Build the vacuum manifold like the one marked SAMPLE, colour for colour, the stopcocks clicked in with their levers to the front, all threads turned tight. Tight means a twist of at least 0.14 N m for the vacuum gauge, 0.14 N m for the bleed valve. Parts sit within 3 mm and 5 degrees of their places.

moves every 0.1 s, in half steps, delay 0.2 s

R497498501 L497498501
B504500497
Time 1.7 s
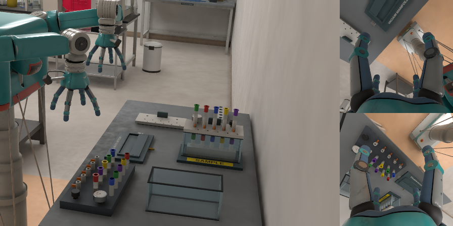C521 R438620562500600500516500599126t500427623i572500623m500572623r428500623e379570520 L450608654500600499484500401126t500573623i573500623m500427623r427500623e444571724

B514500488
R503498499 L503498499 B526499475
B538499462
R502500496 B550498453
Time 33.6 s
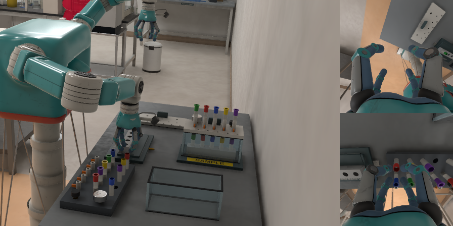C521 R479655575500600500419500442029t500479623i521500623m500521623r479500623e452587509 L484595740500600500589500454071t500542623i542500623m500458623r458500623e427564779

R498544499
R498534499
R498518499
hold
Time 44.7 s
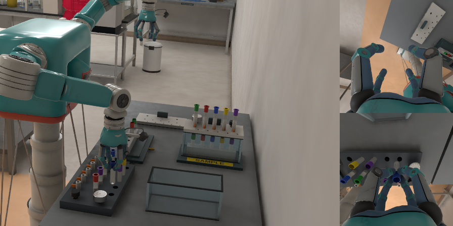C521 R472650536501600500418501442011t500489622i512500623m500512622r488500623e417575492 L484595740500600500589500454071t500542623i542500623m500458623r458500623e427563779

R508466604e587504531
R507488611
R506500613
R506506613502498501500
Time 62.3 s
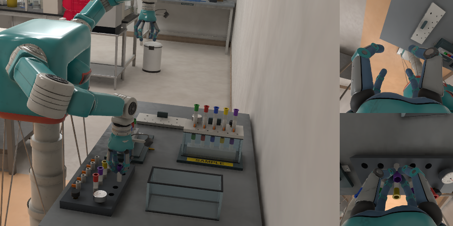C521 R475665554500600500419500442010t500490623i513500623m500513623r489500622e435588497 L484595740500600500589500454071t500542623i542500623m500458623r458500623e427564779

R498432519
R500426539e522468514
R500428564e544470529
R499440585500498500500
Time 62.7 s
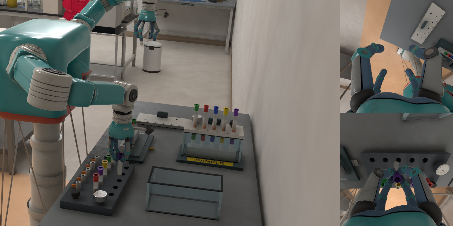C521 R475653556500600500419500442010t500490623i513500623m500513623r489500622e435583497 L484595740500600500589500454071t500542623i542500623m500458623r458500623e427564779

R498456598
R500474603500498500500
R498492607
R498508607500498500500
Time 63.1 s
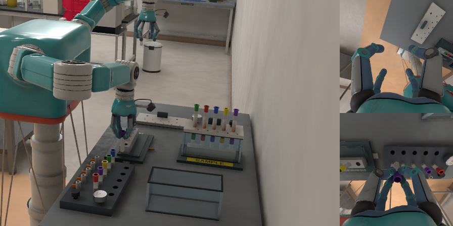C521 R475642575500600500419500441010t500490623i513500623m500513623r489500622e447579505 L484595740500600500589500454071t500542623i542500623m500458623r458500623e427564779

R499520605
R498526598500498500500
R499528590
R498528572i482501490r513501493e536516567
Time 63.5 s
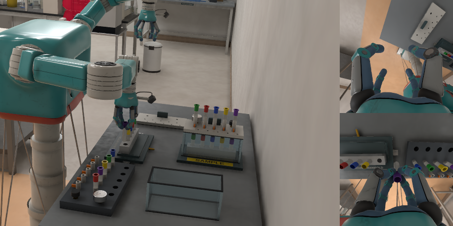C521 R475645597500600499420500440010t500490623i513500623m500513623r489500622e465583523 L484595740500600500589500454071t500542623i542500623m500458623r458500623e427564779

R498526543e520514544
R497516521
R498508505
Rt500513493i482501490m500479489r513501493
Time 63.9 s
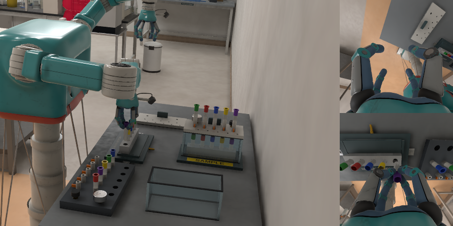C521 R474651610500600499420499439010t500490623i513500623m500513623r489500622e473587538 L484595740500600500589500454071t500542623i542500623m500458623r458500623e427564779

Ri482501489m500479488r514501492
hold
Rt500514492i481501489m500478487r514501492
Ri481501489r515501492
Rt500515491i480501488m500477486r515501491
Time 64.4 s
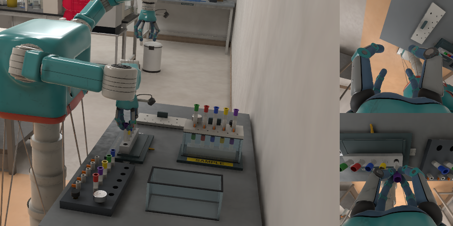C521 R474652611500600500420500439010t500490623i513500623m500513623r489500622e473588539 L484595740500600500589500454071t500542623i542500623m500458623r458500623e427564779

Ri480501488r515501491
R500504500
R500518500i480501488r515501491
R500532500i480501488r515501491
R500536500i480501488r515501491
R497534501i480501488r515501492
R497526501i480501488m500477485r514501492
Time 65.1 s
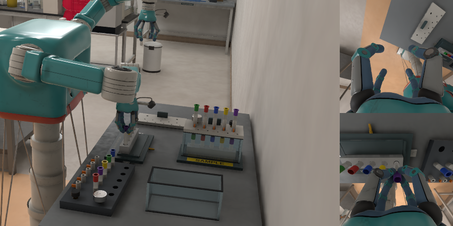C521 R475656610500600500420500440010t500490623i513500623m500513623r489500622e473591539 L484595740500600500589500454071t500542623i542500623m500458623r458500623e427564779

R498514499i480501488r514501492
R498504499i480501488r514502492
Ri480502488r514502492
Ri480502488r514502492
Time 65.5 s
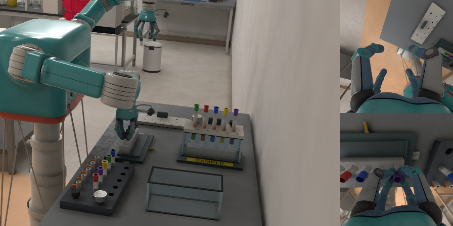C521 R475662611500600500420500439010t500490623i513500623m500513623r489500622e473595539 L484595740500600500589500454071t500542623i542500623m500458623r458500623e427564779

Ri480502488r514502492
R500498500500498500500t500508496i490501495m500487494r507501497
Rt500501500i499500500m500499500r501500500
Rt500498500i501500500m500501500r499500500
Rt500497500i502500500m500502500r497500500
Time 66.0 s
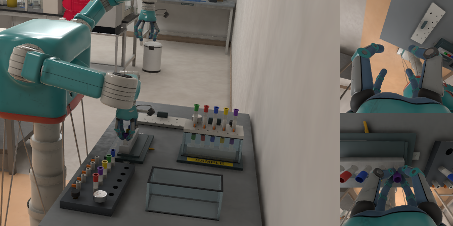C521 R475662611500600500421500439010t500489623i513500623m500513624r489500623e473595539 L484595740500600500589500454071t500542623i542500623m500458623r458500623e427564779

Rt500496499i503500499m500503499r496500499
Rt500491499i508500499m500508499r491500499
R498488499t500484499i516500499m500516499r484500500
R498468499t500478500i522500500m500522500r477500501
R502448496t500475500i526500500m500526500r473500501
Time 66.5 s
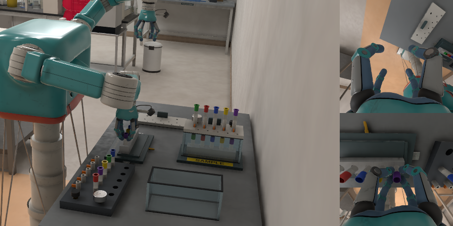C521 R475662611500600500421500439020t500484623i517500623m500517623r485500622e473595539 L484595740500600500589500454071t500542623i542500623m500458623r458500623e427564779

R508432488500498500500t500473500i528500500m500528500r471500500
R521434468500490500500t500473500i529500500m500528500r471500500
R539450438500482500500t500473500i529500500m500529500r471500500
R551470420500476500500t500483500r479500499
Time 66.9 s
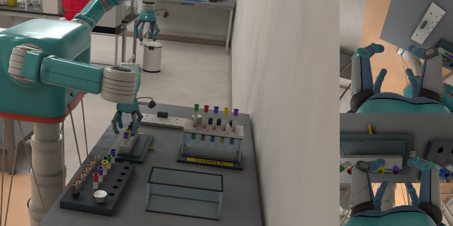C521 R475652609500600500421500438074t500456623i544500623m500543624r457500624e473589537 L484595740500600500589500454071t500542623i542500623m500458623r458500623e427564779

R555486413500474500500t500489500r488500499
R557496412500474500500
R558498410500472500500
R558498410500472500500
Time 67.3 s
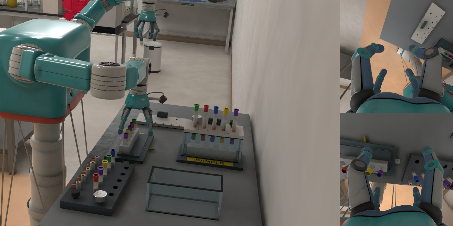C521 R486645594500600500432500427126t500430623i572500623m500572624r429500623e466584525 L484595740500600500589500454071t500542623i542500623m500458623r458500623e427564779

R558496410498474499500
R558496410498474499500
R556498411500472500500
R556498411500472500500
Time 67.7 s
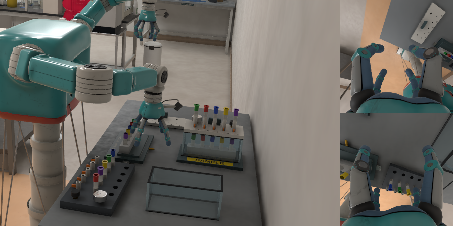C521 R499645575500600500448500415126t500427623i573500623m500572623r427500623e458584515 L484595740500600500589500454071t500542623i542500623m500458623r458500623e427564779

R558498410501472498500
R558496410499474497500
R557496412498474499500
R554498415500474500500
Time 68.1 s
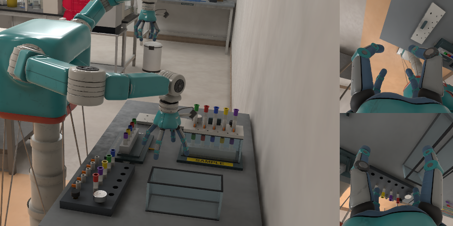C521 R511645556500600501466500406126t500427623i573500623m500572623r427500623e454584511 L484595740500600500589500454071t500542623i542500623m500458623r458500623e427564779

R551502420500474500500
R540506435498480499500
R525510459498488499500
R512510479
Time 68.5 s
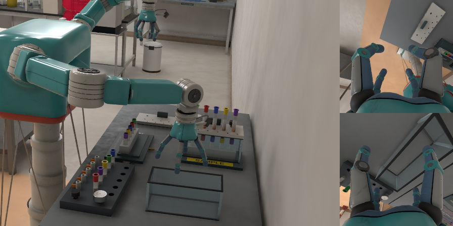C521 R524645538500600501483501401126t500428623i573500623m500572623r427500623e455586512 L484595740500600500589500454071t500542623i542500623m500458623r458500623e427564779

hold
hold
hold
hold
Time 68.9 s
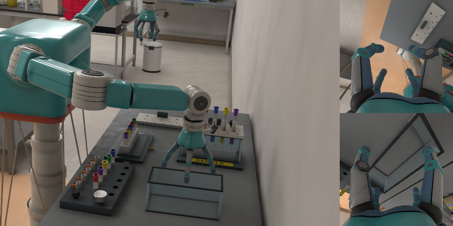C521 R527648531500600500489500401126t500428623i573500623m500572623r427500623e457587514 L484595740500600500589500454071t500542623i542500623m500458623r458500623e427564779

hold
R497512501
R495528502
R495538502500498500500
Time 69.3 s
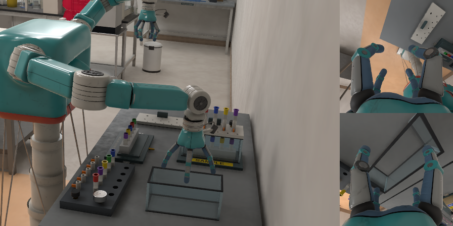C521 R527648532500600500489500401126t500428623i573500623m500572623r427500623e457587514 L484595740500600500589500454071t500542623i542500623m500458623r458500623e427564779

R496540500
R496534498
R498522499
R497510501
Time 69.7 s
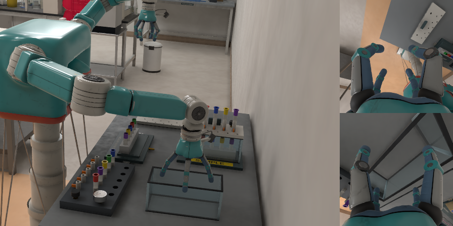C521 R527656532500600500489500401126t500428623i573500623m500572623r427500623e457591514 L484595740500600500589500454071t500542623i542500623m500458623r458500623e427564779

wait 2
R500496500
hold
Rt500505500m500498499
Rt500507500m500488503
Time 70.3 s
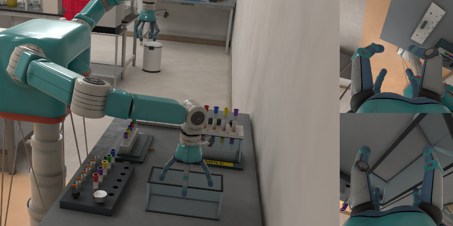C521 R527659532500600500489500401126t500428623i573500623m500572623r427500623e457593514 L484595740500600500589500454071t500542623i542500623m500458623r458500623e427564779

Rt500507500m500487503
Rt500509500m500486502
Rt500509500m500489501
Rt500510500m500491500
Rt500508499m500491499
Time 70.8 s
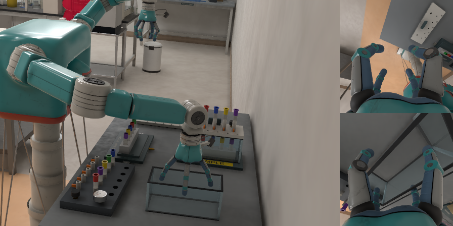C521 R527659532500600500489500401111t500436624i573500623m500560626r427500623e457593514 L484595740500600500589500454071t500542623i542500623m500458623r458500623e427564779

Rm500491499
Rt500509498m500490499
Rt500510497m500487498
Rt500511497m500485499
Rt500515497m500483499
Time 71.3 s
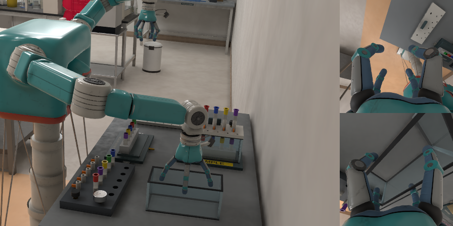C521 R527659532500600500489500401096t500445623i573500623m500554625r427500623e457593514 L484595740500600500589500454071t500542623i542500623m500458623r458500623e427564779

Rt500520497
Rt500526496
hold
R497492501
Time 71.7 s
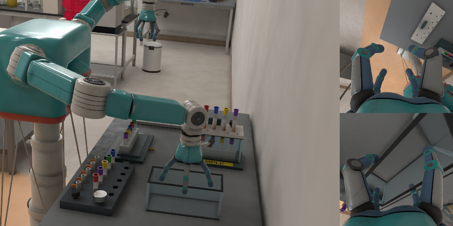C521 R527659532500600500489500401095t500447620i573500623m500555624r427500623e457593514 L484595740500600500589500454071t500542623i542500623m500458623r458500623e427564779

R497490501
hold
hold
hold
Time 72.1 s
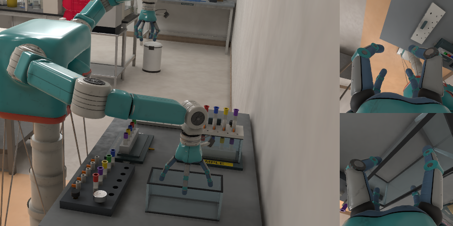C521 R527659532500600500489500401094t500454621i573500623m500561623r427500623e457593514 L484595740500600500589500454071t500542623i542500623m500458623r458500623e427564779

R496474505500498500500
R493456510500494500500
R489448524500480500500
R482450536500466500500e496468494
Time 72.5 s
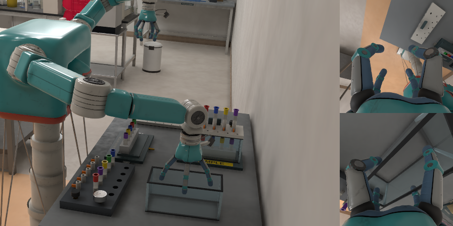C521 R527657532500600500490500401094t500454621i573500623m500561623r427500623e457592513 L484595740500600500589500454071t500542623i542500623m500458623r458500623e427564779

R479452547500458500500 Le500500500
R472458558500456500500
R467460573500454500500
R459468582499454502500
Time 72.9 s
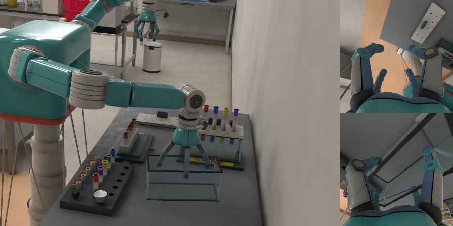C521 R523648539500600500512500401094t500454621i573500623m500562623r427500623e456586512 L484595740500600500589500454071t500542623i542500623m500458623r458500623e428565779

R458462593500454500500
R456462598500454500500
R453462599500456500500
R454462598500456500500
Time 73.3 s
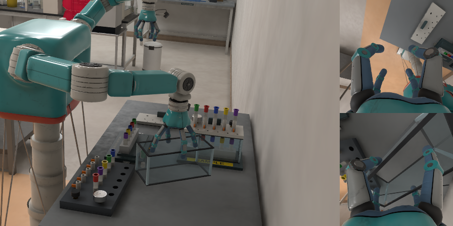C521 R516641556500600500544500410094t500454621i573500623m500562623r427500623e456581513 L484595740500600500589500454071t500542623i542500623m500458623r458500623e427564779

R454464598500454500500
R454468598502454501500
R453470599502454501500
R453472599500456500500
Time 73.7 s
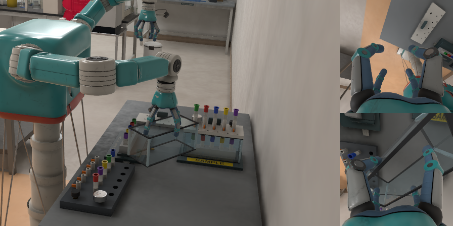C521 R506634577501600500572499430094t500454621i573500623m500562623r427500623e461579519 L484595740500600500589500454071t500542623i542500623m500458623r458500623e427564779

R455474600500456500500
R455478600499454502500
R455492596500454500500
R456504592500458500500
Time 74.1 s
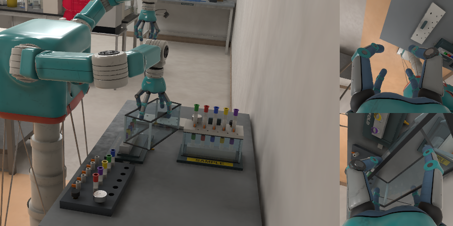C521 R496629598500600500591500458094t500454621i573500623m500562623r427500623e468577531 L484595740500600500589500454071t500542623i542500623m500458623r458500623e427564779

R463498578500474500500
R469486563
R475492550
R479514541
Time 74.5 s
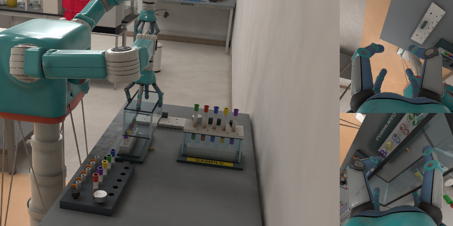C521 R487629617500600499599500486094t500454621i573500623m500562623r427500623e475577546 L484595740500600500589500454071t500542623i542500623m500458623r458500623e427564779

R488548527
R492572512
R497566503
R498542499
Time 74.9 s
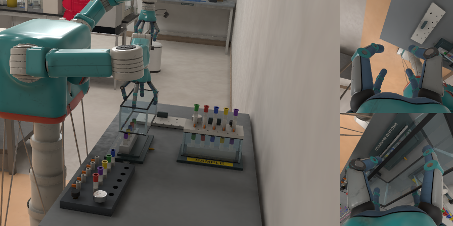C521 R483633626500600499599500486094t500454621i573500623m500562623r427500623e477579554 L484595740500600500589500454071t500542623i542500623m500458623r458500623e427564779

R498516499
hold
hold
hold
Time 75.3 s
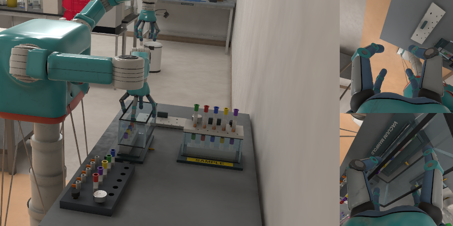C521 R483644627500600500599500486094t500454621i573500623m500562623r427500623e477585554 L484595740500600500589500454071t500542623i542500623m500458623r458500623e427564779

hold
hold
hold
R498498499
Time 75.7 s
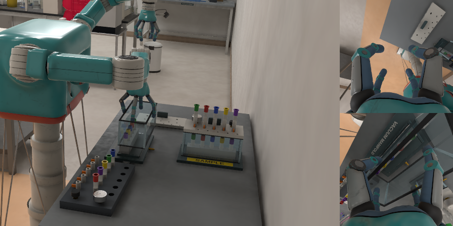C521 R483644627500600500599500486094t500454621i573500623m500562623r427500623e477585554 L484595740500600500589500454071t500542623i542500623m500458623r458500623e427564779

hold
hold
hold
R491502505501498498500
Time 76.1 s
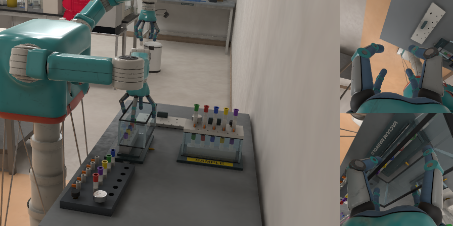C521 R483645626500600500599500486094t500454621i573500623m500562623r427500623e477586554 L484595740500600500589500454071t500542623i542500623m500458623r458500623e427564779

R483510508
R483520508500498500500
R488524508
R491526505
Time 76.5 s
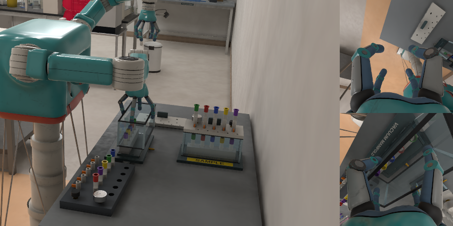C521 R481646627501600500599499486094t500454621i573500623m500562623r427500623e478586555 L484595740500600500589500454071t500542623i542500623m500458623r458500623e427564779

R496526500
R498522499
R498518499
R497514501
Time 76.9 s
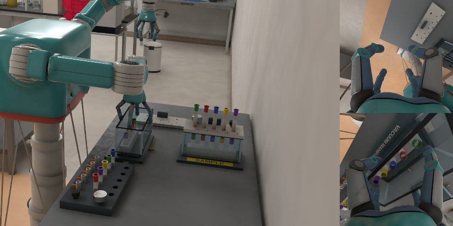C521 R480653628500600500599500487094t500454621i573500623m500562623r427500623e478590556 L484595740500600500589500454071t500542623i542500623m500458623r458500623e427564779

R498510499
hold
hold
R500502500
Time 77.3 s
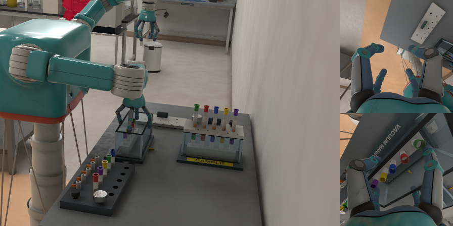C521 R479656628500600500599500487094t500454621i573500623m500562623r427500623e478593556 L484595740500600500589500454071t500542623i542500623m500458623r458500623e427564779

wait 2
R500502500502498501500t500494502m500481501 L508518488500490500500t500496500i496500500m500504500r504500500
Rt500498501m500494501 L516540474500478500500t500488500i488500500m500512500r512500500
Rt500500499m500501500 L525564459500466500500r512500500
R496502498t500502499m500505500 L530578452500458500500t500490500i489500500m500511500r511500500
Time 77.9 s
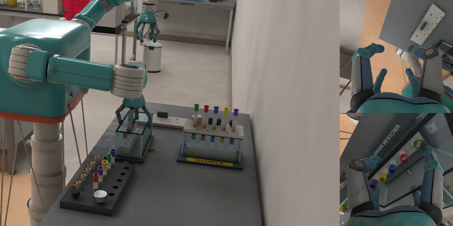C521 R480657628501600501599499488096t500451622i573500623m500560623r427500623e478593556 L485597739500600500591500458067t500540623i541500623m500459623r460500623e428564779

Rt500501500m500506500 L533586447500456500500t500494499i490500498m500510498r510500498
Rt500499501 L534588445500454500500t500498500i498500500m500502500r502500500
R500498500 L534588445501454498500t500495499i492500498m500508498r508500498
R499494502 L533588447501452498500t500486495i481500493m500519493r520500492
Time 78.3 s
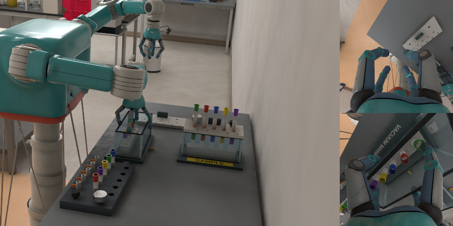C521 R479657628500600501599500488101t500450621i573500623m500565623r427500623e478593556 L492615728500600500599500487042t500528622i527500622m500472622r473500622e439571778

R497478501r502500500 L533588447500452500500t500497499i496500499m500504499r505500499
R499458497500502500500t500494501m500501500r504500500 L534588445500454500500t500505502i506500503m500494503r493500503
R499438488t500488501i498500500r506500500 L534588445501454498500r487500505
R495426476500504500500t500487501i496500500m500500501 L533586447501454498500t500505502i508500503e550556463
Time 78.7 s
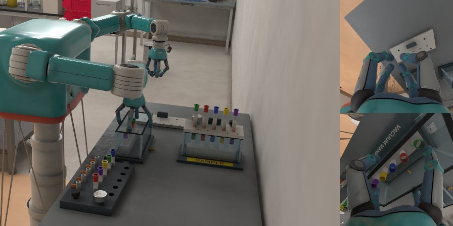C521 R480655628500600501599500488104t500449622i573500623m500566623r429500623e478592556 L500634717499600500598501522025t500520620i517500619m500482619r484500619e452583773

R491424452500508500500t500491501i495500500 L531584450501456498500e543552462
R486430428500512500500t500495501i496500500 L527576455499460497500m500499500e536546464
R485440412500514500500t500498500m500499500 L518558469498472499500e523538473
R485448406499514502500t500499500 L509536484500486500500
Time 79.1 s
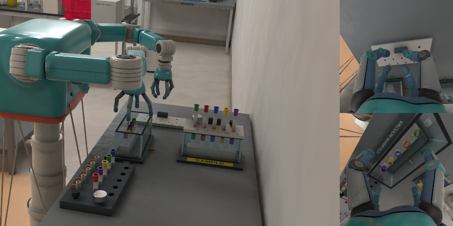C521 R479640621501600501599500483118t500436623i568500624m500567623r434500623e476584549 L508654706500600500585500552041t500528623i527500623m500473624r473500623e464595765

R484452405499512502500 L502516495
R483454402497512501500
R484454403498514499500e436470414
R484452403500514500500e424466415
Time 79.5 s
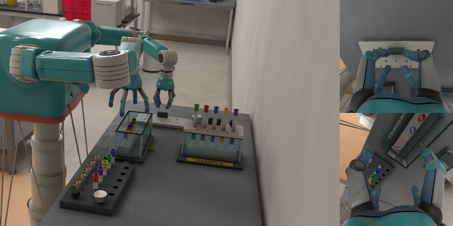C521 R476629600500600501596500474118t500434623i566500624m500566623r434500623e468577530 L510661702500600500580500561042t500528623i528500623m500473623r472500623e467601761

R484454405499514502500
R484454403499514502500
R486454404500512500500
R484452403500512500500
